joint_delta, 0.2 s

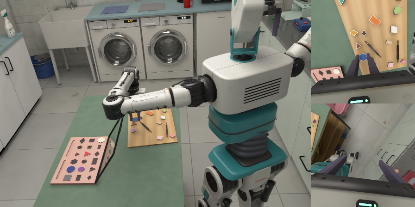R joints -2 131 36 106 -41 102 -144, 315 -307 392, 0 0 -100, 0 -100 0, 128. L joints 73 77 -76 111 84 -94 8, 385 405 75, -5 7 -100, -43 -90 -4, 29. Torso joints 396. Base. Camera -816 691 963, 79 -27 -55, -37 -92 -8

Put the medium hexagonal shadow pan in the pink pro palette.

L511491512403485474410471 B500500500
